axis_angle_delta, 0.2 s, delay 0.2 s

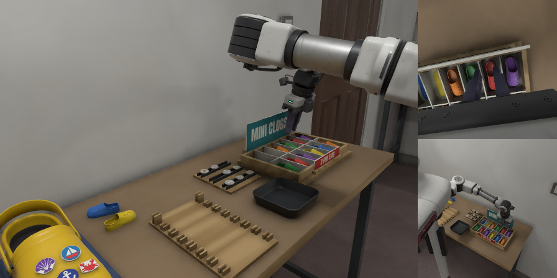R 561 -462 76, 23 -9 -97, -36 -93 0, 23. Base. Camera 403 515 385, 40 -85 -33, -91 -41 -3

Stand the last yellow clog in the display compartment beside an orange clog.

position: 3.2 6.9 5.8; rotation: 0.03 0.01 1.00 11.3; gripper: 3.5
base: 0.0 0.0 0.0
